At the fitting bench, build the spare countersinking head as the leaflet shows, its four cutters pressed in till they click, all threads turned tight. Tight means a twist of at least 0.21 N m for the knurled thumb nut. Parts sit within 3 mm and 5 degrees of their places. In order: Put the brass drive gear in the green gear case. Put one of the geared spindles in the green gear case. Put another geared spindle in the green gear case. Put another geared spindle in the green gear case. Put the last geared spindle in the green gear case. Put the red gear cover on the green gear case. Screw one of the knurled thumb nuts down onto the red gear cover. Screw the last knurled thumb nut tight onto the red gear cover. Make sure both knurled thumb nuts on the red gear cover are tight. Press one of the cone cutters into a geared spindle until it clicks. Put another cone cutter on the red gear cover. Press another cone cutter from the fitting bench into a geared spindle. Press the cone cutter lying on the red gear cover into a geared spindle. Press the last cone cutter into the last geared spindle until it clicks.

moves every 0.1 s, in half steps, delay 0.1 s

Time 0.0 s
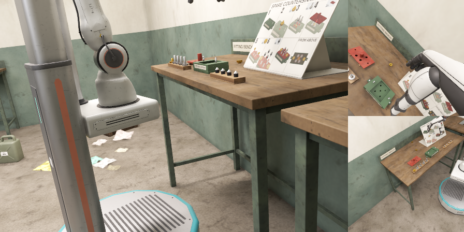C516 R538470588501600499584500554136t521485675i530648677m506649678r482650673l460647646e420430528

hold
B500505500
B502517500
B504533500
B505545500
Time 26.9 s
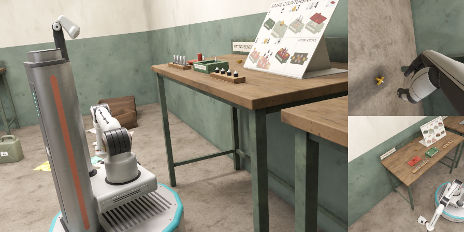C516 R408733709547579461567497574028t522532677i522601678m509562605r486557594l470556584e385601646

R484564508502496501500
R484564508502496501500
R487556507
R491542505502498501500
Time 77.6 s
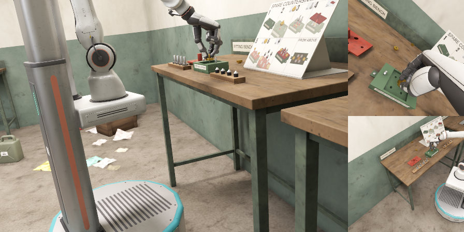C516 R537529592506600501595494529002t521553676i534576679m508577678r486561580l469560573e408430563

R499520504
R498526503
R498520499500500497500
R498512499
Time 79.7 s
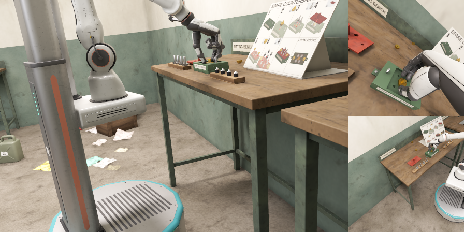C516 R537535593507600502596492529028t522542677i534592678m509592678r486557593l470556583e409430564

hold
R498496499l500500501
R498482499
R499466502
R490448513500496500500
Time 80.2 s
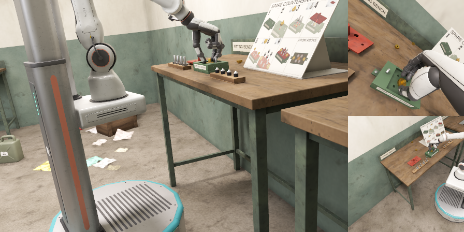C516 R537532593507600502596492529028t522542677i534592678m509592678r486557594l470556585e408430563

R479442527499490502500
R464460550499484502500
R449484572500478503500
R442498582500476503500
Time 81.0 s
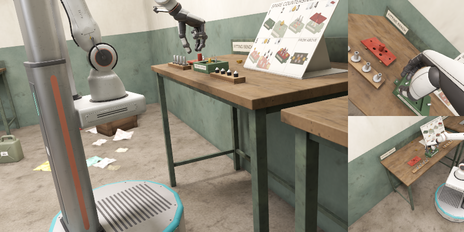C516 R519522618506600501585494552028t522542677i534591678m509592678r486557594l470556585e399432555

R450504568502478504500
R469514544503486502500
R484522521
R495518506502498501500
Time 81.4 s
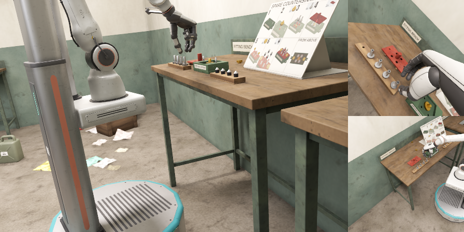C516 R511524630504600502578496563028t522542677i534591678m509592678r486557594l470556585e400432553

hold
hold
R500500500
R500502500
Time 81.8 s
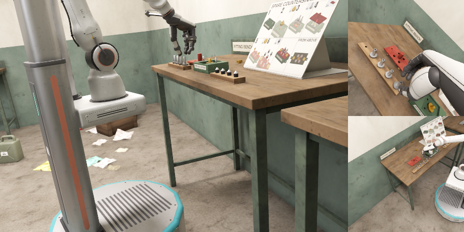C516 R510526631504600502577496563028t522542677i534591678m509592678r486557594l470556585e401432553

R500514500
R498528499
R498536499
R500532500502500501500
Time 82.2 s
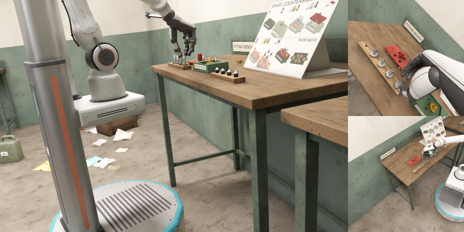C516 R510530631504600502577496563028t522542677i534591678m509592678r486557594l470556585e402431554

R500516500
hold
hold
R500500500
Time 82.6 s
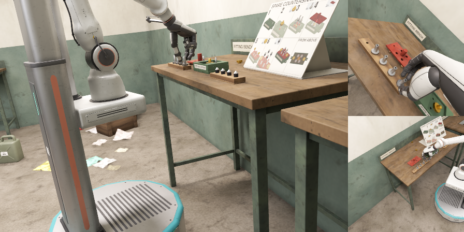C516 R510533631503600503577496563028t522542677i534591678m509592678r486557594l470556585e403431555

Rt500502500i500496500m500497500
Rt500505500i500493500m500495500
Rm500495500
Rt500504500i500493500m500494500
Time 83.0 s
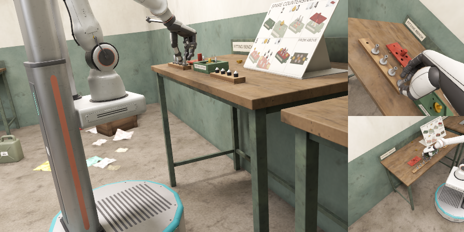C516 R510533631503600503577496563019t522546677i534586679m509587678r486557594l470556585e403431555

Rt500504500i500493500m500495500
Rt499504500i500493499m500494499
Rt499504500i499493499m500494500
Rt500504500i499494500m500495500
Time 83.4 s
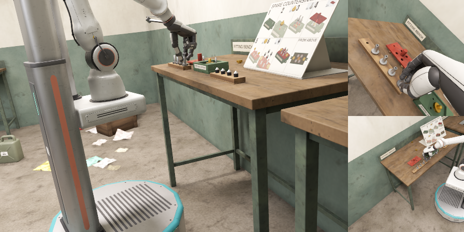C516 R510533631503600503577496563007t521550677i534578678m509580678r486557594l470556585e403431555

Rt500504500m500495500
Rt500501500i500499500m500499500
Rt500504498i499498498m500498498r500500499l500500499
Rt501508497i499496498m500497498r500500496l501500496
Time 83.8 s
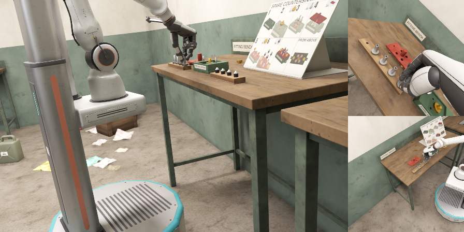C516 R510533631503600503577496563004t521551677i534576679m509578678r486557594l470556585e403431555

Rt501505499i499497499m500498499
Rt501504499r500500496l501501496
Rr500500496l501501496
Rr500500496
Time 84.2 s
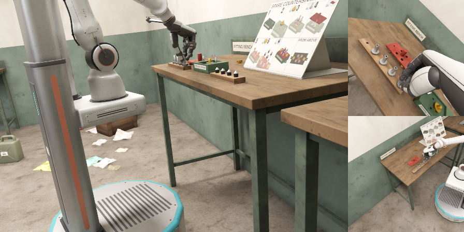C516 R510533631503600503577496563003t521552676i533576679m509578678r486557588l470556579e403431555

Rr499501496l500501497
R501496498
R500480497
R501458496500498500500t500504499r500502498l500500499
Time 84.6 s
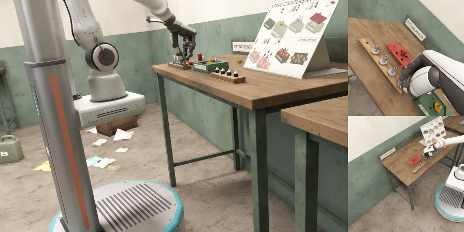C516 R510532631503600503577496563003t521552676i533575679m509578678r486557585l470558576e403431555

R510436487500496500500
R522424474500492500500t500505499
R538444454499488502500t501506498i499497498m500497498r500501498l501501499
R549470440499484502500t501507498i499496498r499502498l500501498
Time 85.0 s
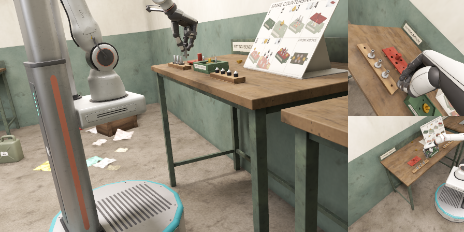C516 R514518625503600503574496567003t521552676i533575678m509578678r486559583l469558575e400432556

R559486430500480500500r499501497l500501498
R566486422500480500500r500501498l500501498
R569486417500478500500r500501498
R569486417500478500500
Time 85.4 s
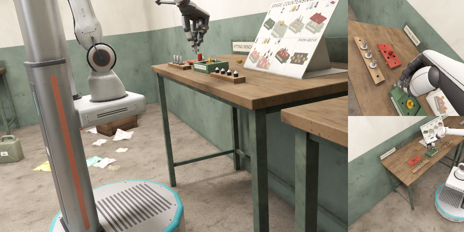C516 R528515609502600504562496578003t521552676i533575678m509577677r486561580l469559573e410429564

R568488416497478500500
R566488417497478500500
R555512432498482499500
R537548453498488499500
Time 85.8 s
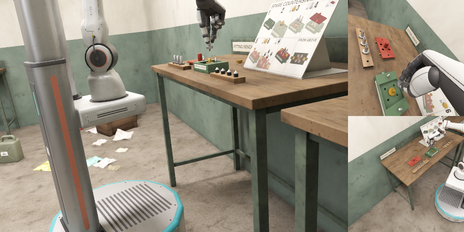C516 R542514592502600504549496587003t521552676i533575678m509577677r486561580l469559573e428429565

R518564476
R506554492
R498532499
R496510502498500499500
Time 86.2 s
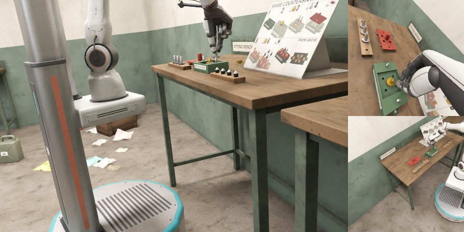C516 R544526588502600503547496588003t521552676i533575678m509577677r486561580l469559573e435430564

hold
hold
R498500499
R498510499497500500500
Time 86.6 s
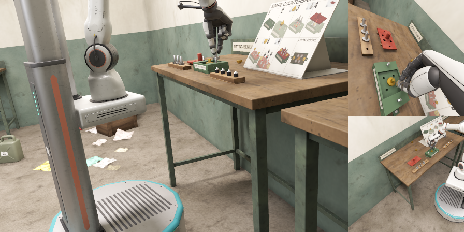C516 R544526589502600503547496588003t521552676i533575678m509577677r486561580l469559573e434430564

R497520500496500499500
R499526502
R497524500
R498512499
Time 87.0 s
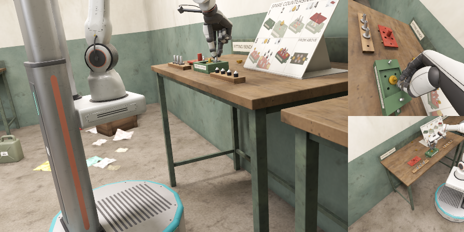C516 R544531589502600501547498588003t521552676i533575678m509577677r486561580l469559573e436430564

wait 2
R498502499t500505499i500497499m500498500
Rt500502500i500499500m500499500
Rt500499500i500501500m500501500
Rt500498500i499501500
Rt500498500i500502500m500502500
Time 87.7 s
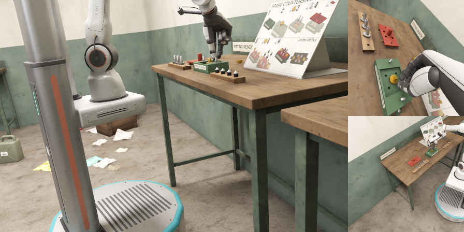C516 R544532588502600501547498588005t521551676i534577678m509579677r486561580l469559573e436430564

Rt500497500i500503500m500503500
Rt500495500i500508500m500507500r500499502l500499502
R499498502t500491500i500514500m500513500r500500505l500500504
Rt500493500i500511500m500510500r500498505l500499505
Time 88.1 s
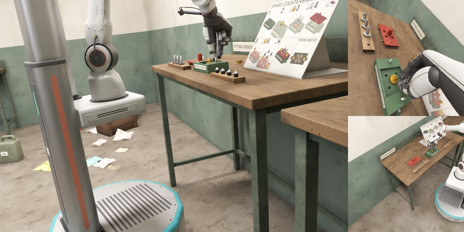C516 R544532589502600501547498588018t521546676i533585678m509586677r486560582l468559575e436430564

Rt500496500m500505500r500497509l501497508
Rl502496505
Rr500499507l501498504
Rr500500503l501500503
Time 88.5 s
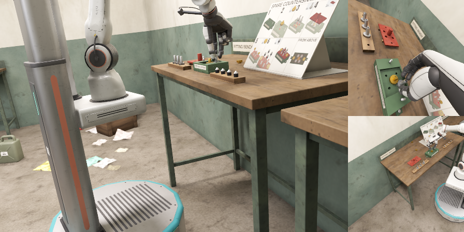C516 R544532589502600501547498588028t521541676i534591678m509591677r486557591l470555582e436430564

Rr500500503
hold
hold
R498496499
R498478499
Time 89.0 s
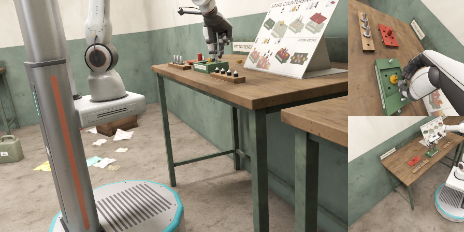C516 R544531589502600501547498588028t521541676i534591678m509591677r486557594l470556584e436430564

R498460503
R484448521
R469450544
R452468569
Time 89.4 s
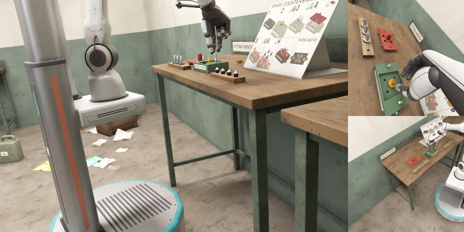C516 R541522593503600501547498588028t521541676i534591678m509591677r486557594l470556584e429429565

R441490583
R438504586502500501500
R437504588
R440504588
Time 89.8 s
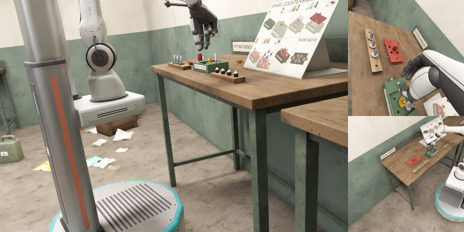C516 R528521612502600501547498588028t521541676i534591678m509591677r486557594l470556584e417429565

R440502588
R437504588504500501500
R437504588
R441504583
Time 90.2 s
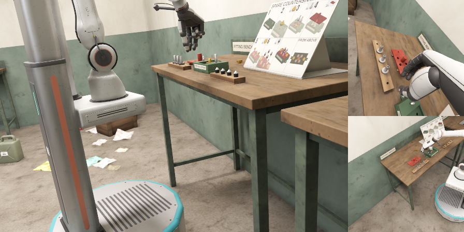C516 R515522631502600502548498588028t521541676i534591678m509591677r486557594l470556584e410429561

R446504577
R464514550
R482524527
R495518509
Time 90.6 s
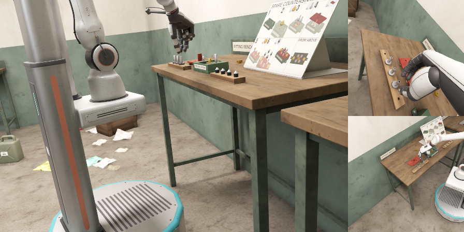C516 R506525644502600502547497588028t521541676i534591678m509591677r486557594l470556584e410430559

R499506502
hold
hold
hold
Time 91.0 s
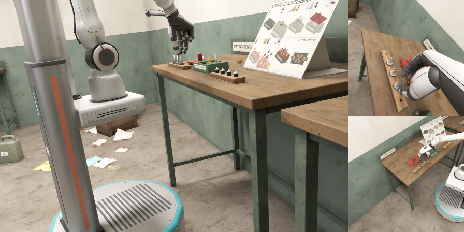C516 R506526644502600503547497588028t521541676i534591678m509591677r486557594l470556584e410430559

hold
R500514497
R500530497501498498500
R501534498
R501530498
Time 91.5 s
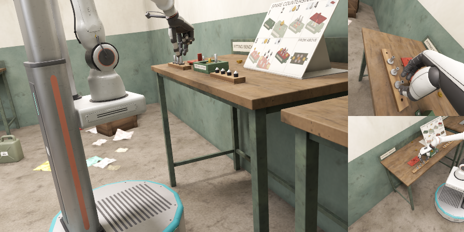C516 R506530644503600503547496588028t521541676i534591678m509591677r486557594l470556584e412429560

R500518500
hold
hold
R500498497
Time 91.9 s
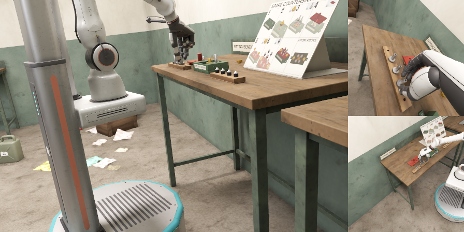C516 R506533644503600503547496588028t521541676i534591678m509591677r486557594l470556584e413429561

Rt500503500i500497500m500498500
Rt500505500i500495500m500496500
Ri500495500
Rt500504500i500495500m500496500
Rt500504500i500495500m500496500
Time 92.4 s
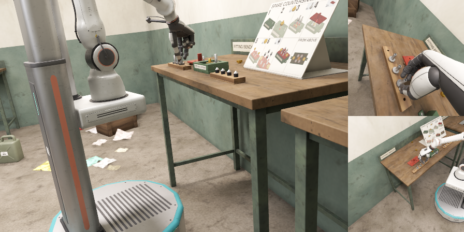C516 R506533644503600503547496588019t521546676i534586678m509588677r486557594l470556584e413429560

Rt500504500i500495500m500496500
Rt500504500i500494500m500496500
Rt500504500i500494500m500496500
Rt500504500i500494499m500496500
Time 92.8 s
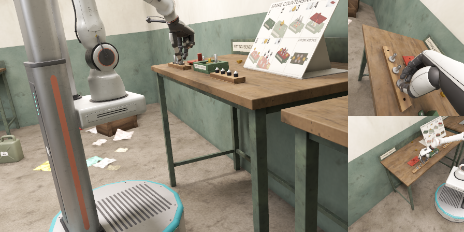C516 R506533644503600503547496588009t521551677i534580678m509583678r486557594l470556584e413429560

Rt500499500i500499499m500496500
Rt500499500m500496500
Rt501504499i499498500m500500499r500500499
Rt501508498i499495499m500499499r500500496l500500497
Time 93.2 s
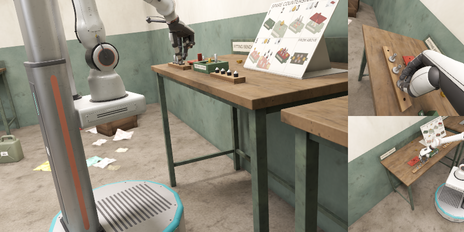C516 R506533644503600503547496588006t521551677i534578678m509578678r486557594l470556584e413429560

Rt500505498i499496499m500500499l501500496
Rt500504499i499496499r500500496
Rm500498499r500500496l501501496
Rr500500496
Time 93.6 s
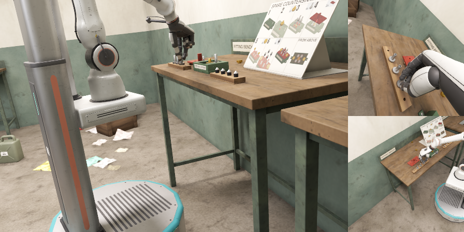C516 R506533644503600503547496588004t521553676i534577678m509579677r486557589l470556581e413429560

Rt501505499r500501496l500501497
Rr500501497l500501497
R500496500
R500480500r499502498
